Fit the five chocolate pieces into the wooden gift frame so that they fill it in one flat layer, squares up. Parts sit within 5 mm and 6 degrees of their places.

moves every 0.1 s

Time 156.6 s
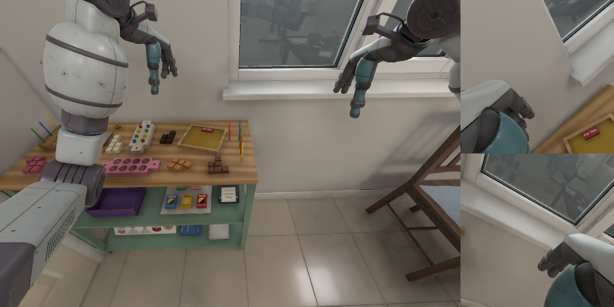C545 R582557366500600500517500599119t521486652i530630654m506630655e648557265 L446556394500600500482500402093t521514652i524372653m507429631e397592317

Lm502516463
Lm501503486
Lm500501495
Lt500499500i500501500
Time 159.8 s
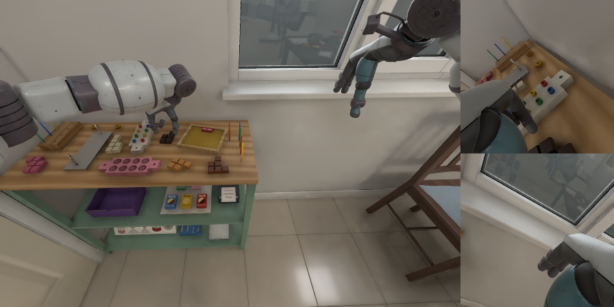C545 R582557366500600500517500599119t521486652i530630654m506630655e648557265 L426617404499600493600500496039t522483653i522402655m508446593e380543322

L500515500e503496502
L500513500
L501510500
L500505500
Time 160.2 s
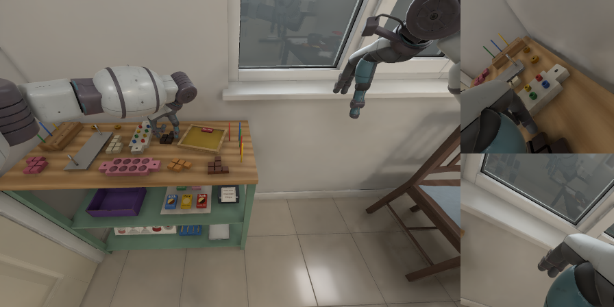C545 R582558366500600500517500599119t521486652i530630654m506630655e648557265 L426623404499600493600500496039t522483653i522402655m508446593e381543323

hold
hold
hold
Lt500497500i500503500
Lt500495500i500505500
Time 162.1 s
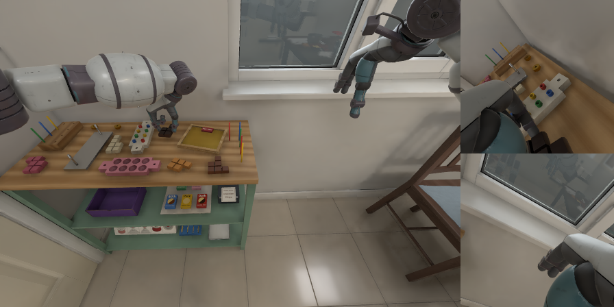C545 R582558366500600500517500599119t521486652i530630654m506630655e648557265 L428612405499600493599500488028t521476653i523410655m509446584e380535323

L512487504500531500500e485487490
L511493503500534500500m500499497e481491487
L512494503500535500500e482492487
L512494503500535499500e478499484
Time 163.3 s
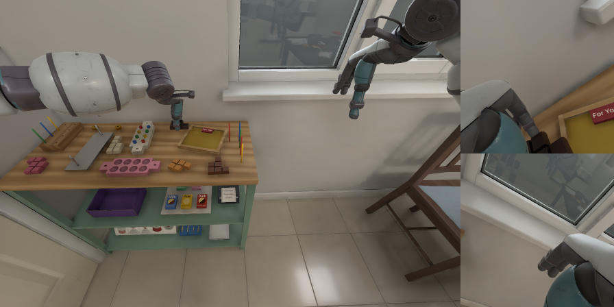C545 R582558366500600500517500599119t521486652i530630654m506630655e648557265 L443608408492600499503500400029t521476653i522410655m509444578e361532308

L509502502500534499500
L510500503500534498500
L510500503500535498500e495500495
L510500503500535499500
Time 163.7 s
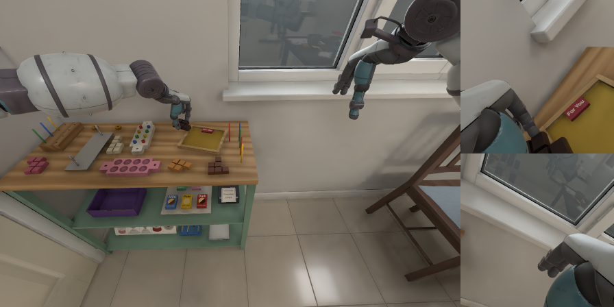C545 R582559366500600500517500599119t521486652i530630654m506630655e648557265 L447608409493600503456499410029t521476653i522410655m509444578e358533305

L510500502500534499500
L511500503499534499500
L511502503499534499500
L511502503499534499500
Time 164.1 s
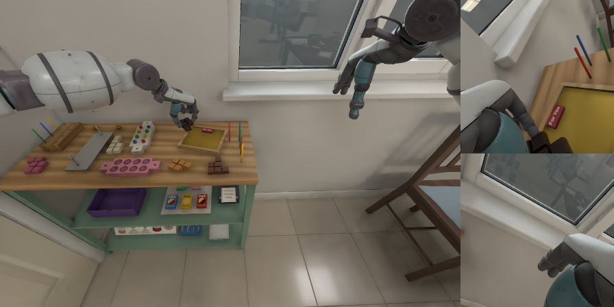C545 R582558366500600500517500599119t521486652i530630654m506630655e648557265 L451608411495600506420499440029t521476653i522410655m509444578e360536308

L511502503499534499500e518514517
L512502503500534499500e522513520
L513503504500535499500e527514522
L514503504499535500500e533513524
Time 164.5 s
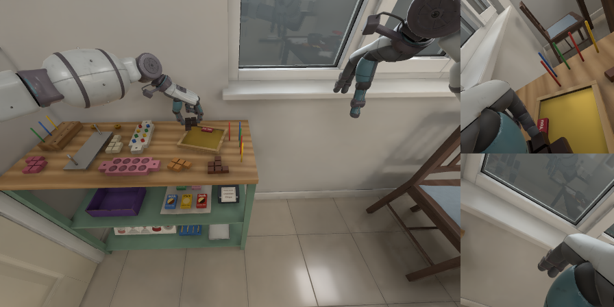C545 R582557366500600500517500599119t521486652i530630654m506630655e648557265 L456608412499600508401500484029t521476653i522410655m509444578e368540314

L514506503499532500500e536512526
L513508503499528500500e534510522
L510510503499520500500
L507511502500510501500
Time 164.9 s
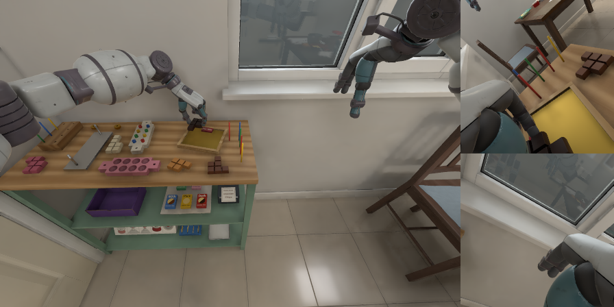C545 R582558366500600500517500599119t521486652i530630654m506630655e648557265 L461611413503600507403501523029t521476653i522410655m509444578e381545323

L504511501
L501506500500500501500
L500501500t502488498
hold
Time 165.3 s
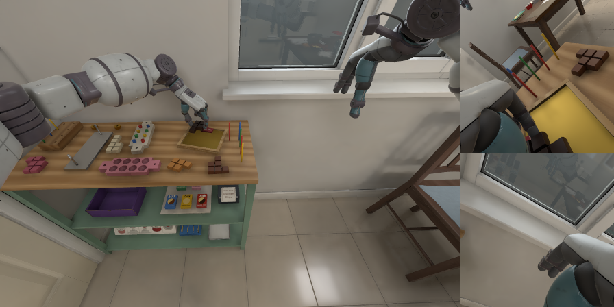C545 R582557366500600500517500599119t521486652i530630654m506630655e648557265 L462614413502600507403500525029t521476653i522410655m509444578e383546324

hold
L491502501501497504500
L483505502501495508500
L485505501
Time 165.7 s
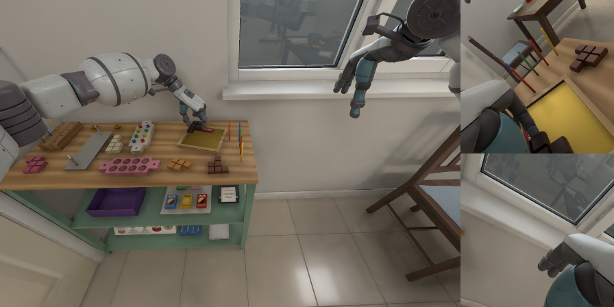C545 R582558366500600500517500599119t521486652i530630654m506630655e648557265 L458615414496600507403495522029t522476653i522410655m509444578e382545323

L494505500500499503500
L499505500
L501504500
L501504499
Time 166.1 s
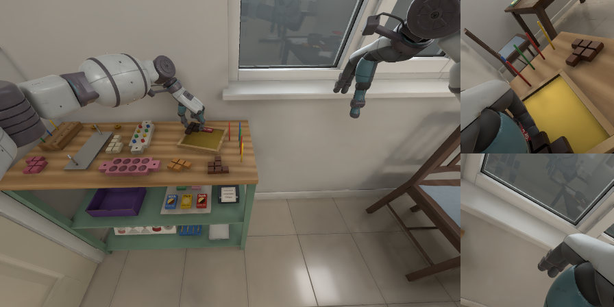C545 R582558366500600500517500599119t521486652i530630654m506630655e648557265 L457617414494600507402492521029t522476653i522410655m509444578e382545323

L501504499
L501503500
L502501500
L501501500500500498500
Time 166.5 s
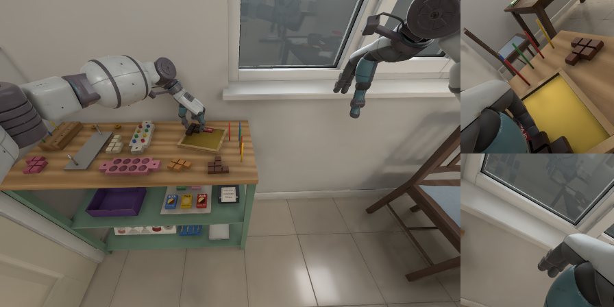C545 R582557366500600500517500599119t521486652i530630654m506630655e648557265 L457618414494600507402492521029t522476653i522410655m509444578e382546323

L499501500500500496500
L497502500499500495500e497502498
L498502500499500496500
L500502501
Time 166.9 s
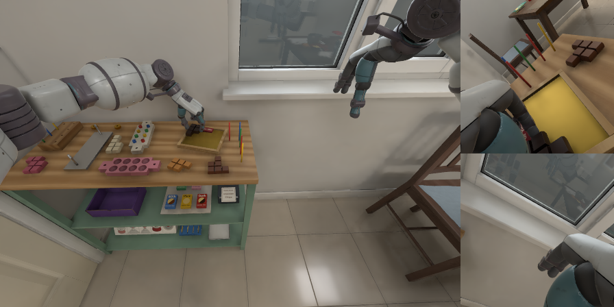C545 R582557366500600500517500599119t521486652i530630654m506630655e648557265 L457619413499600506402498521029t522476653i522410655m509444578e381547323

L501500502
hold
hold
hold
Lt500491499i501509499
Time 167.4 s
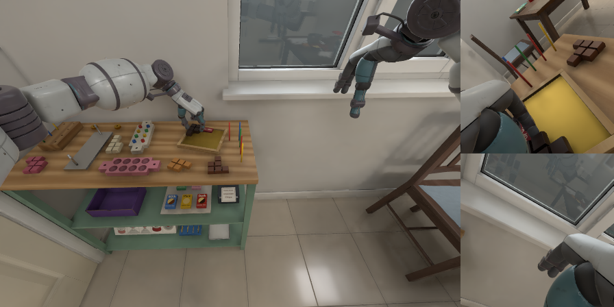C545 R582557366500600500517500599119t521486652i530630654m506630655e648557265 L457619414500600506402498521029t522476653i522410655m509444578e382547323

L500498500t500497500i500503500
L500494500t500501500i500499500
L500490500500500499500
L499486500t500501500
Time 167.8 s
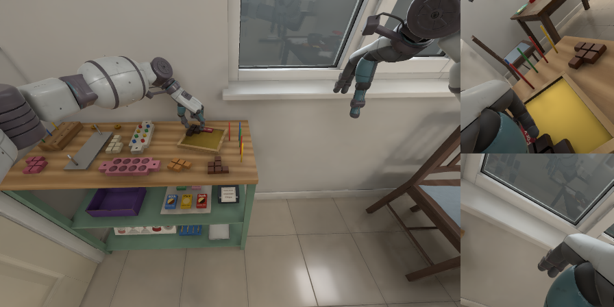C545 R582558366500600500517500599119t521486652i530630654m506630655e648557265 L457617414500600507402499521030t522477653i522409655m509444578e381547323

L499484500500500499500t500503500i500496500m500501504
L500485500500500499500t499505500i499494500m500502508
L500490500t499503500m500502509
L500495500m500500509
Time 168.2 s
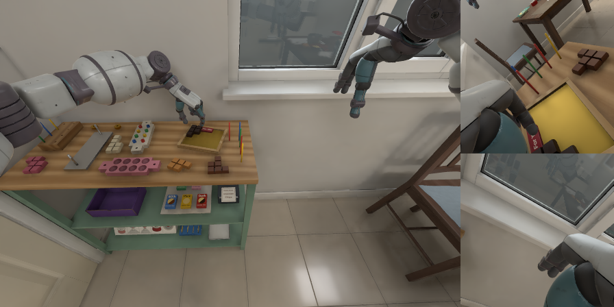C545 R582557366500600500517500599119t521486652i530630654m506630655e648557265 L457611414501600507402500521035t522481653i521404655m509447587e380545323

Lm500499506
Li500499500m500499504
Lm500500502
hold
L499496500500498500500t500502500i500498500m500500501
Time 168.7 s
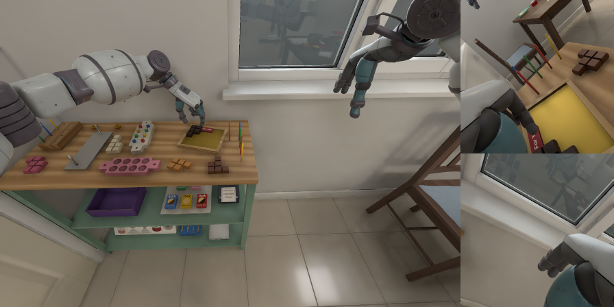C545 R582557366500600500517500599119t521486652i530630654m506630655e648557265 L457611414501600506402500521036t521481653i521403655m509446592e380545322

L497487499500494500500
L487478496500489500500e479486487
L474475490500483500500e464483475
L460479485500476499500e452485464
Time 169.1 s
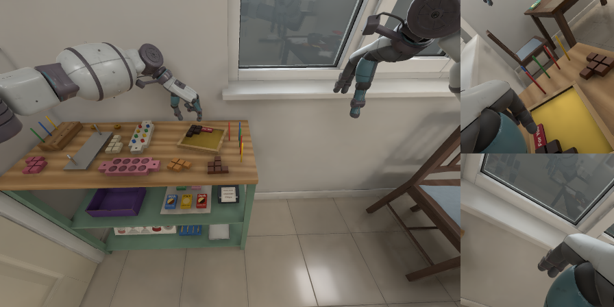C545 R582558366500600500517500599119t521486652i530630654m506630655e647557265 L454605413500600506401500510039t521483653i521401655m509446593e372540317

L450488482500471499500e446489454
L445495481500468499500e447492450
L445500481499467499500e453493450
L447500482499466499500
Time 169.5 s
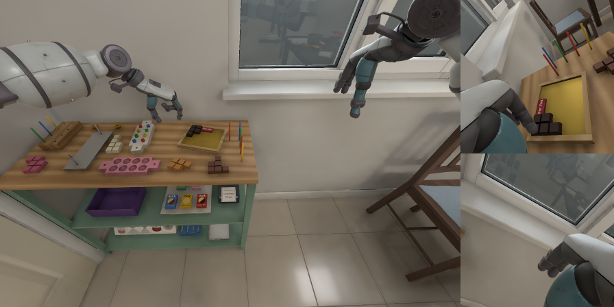C545 R582558366500600500517500599119t521486652i530630654m506630655e648557265 L431600405498600506407500464039t521483653i521401655m509446593e352537298

L449499483500465499500
L450501483500465500500
L452500484500465500500
L453500484499464499500
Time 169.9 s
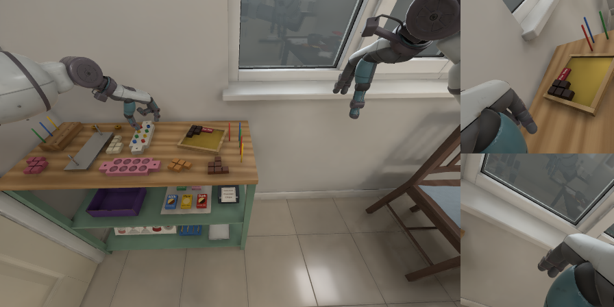C545 R582558366500600500517500599119t521486652i530630654m506630655e648557265 L410601398496600504435500424039t521483653i521401655m509446593e339536280

L454500485500464499500
L454500485500464499500
L455500485500465500500
L455500485500465500500
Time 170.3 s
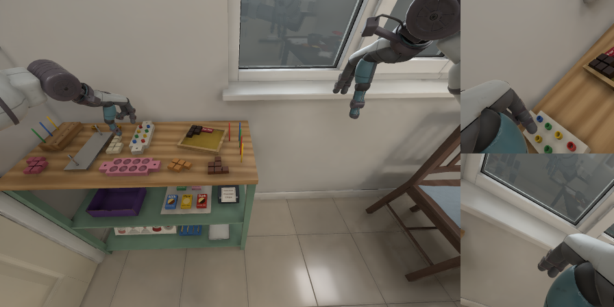C545 R582558366500600500517500599119t521486652i530630654m506630655e648557265 L392601392497600501479501402039t521483653i521401655m509446593e332536265

L455500485500464500500
L455500485500464499500
L455500485500464500500
L454501485500465500500
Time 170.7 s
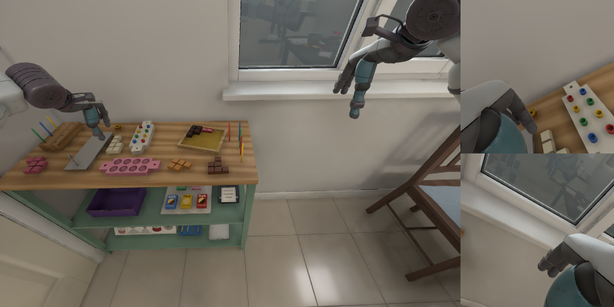C545 R582558366500600500517500599119t521486652i530630654m506630655e648557265 L376601386498600501522501402039t521483653i521401655m509446593e329537256

L454501484499465500500
L452501484499464500500
L452500484499464500500
L450501483500464500500
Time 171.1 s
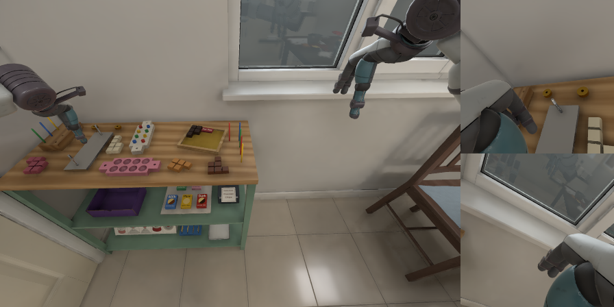C545 R582558366500600500517500599119t521486652i530630654m506630655e648557265 L354601379500600500570500429039t521483653i521401655m509446593e328537253

L449501482500465500500
L447501481499465500500
L446501481499466500500
L445504481499467500500
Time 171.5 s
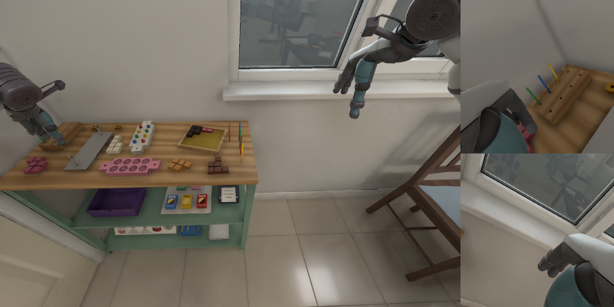C545 R582558366500600500517500599119t521486652i530630654m506630655e648557265 L333601371501600501595500470039t521483653i521401655m509446593e327537251

L445510481499469500500
L453520484499475500500
L465530488499482501500
L480533493499489501500
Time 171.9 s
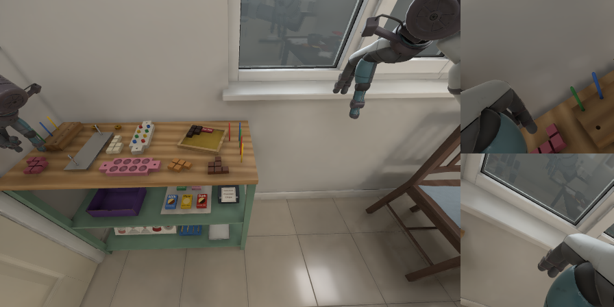C545 R582558366500600500517500599119t521486652i530630654m506630655e648557265 L314608365500600501600499505039t521483653i521401655m509446593e327538252

L491527497
L498516500
L500507500
hold
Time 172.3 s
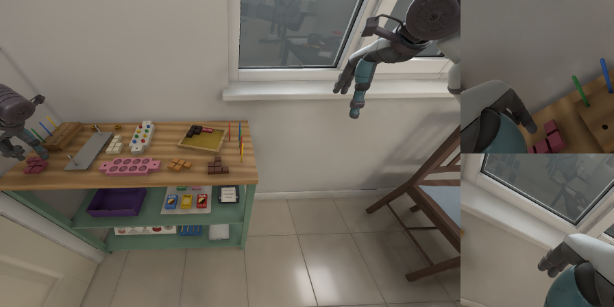C545 R582558366500600500517500599119t521486652i530630654m506630655e648557265 L311615364500600501600500510039t521483653i521401655m509446593e328538253

hold
hold
L498506500
L496511499499501499500
